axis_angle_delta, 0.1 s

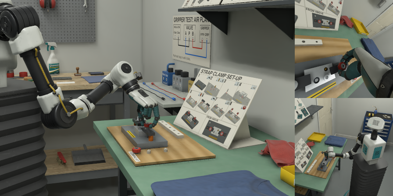R 412 -394 94, 1 0 -100, 17 -99 0, 24, tips 16 26 125, 24 66 125, 6 65 125, -10 43 56, -22 42 51. Base. Camera -741 -1287 481, 77 60 -19, 61 -79 0

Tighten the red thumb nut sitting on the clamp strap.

position: 0.2 0.0 0.0; rotation: 0.01 0.07 -1.00 11.5; gripper: 2.5; thumb: 0.0 -0.2 0.0; index: 0.0 0.2 0.0; middle: 0.1 0.2 0.0; ring: 0.0 -0.1 0.0; little: 0.0 0.0 0.0
base: 0.0 0.0 0.0
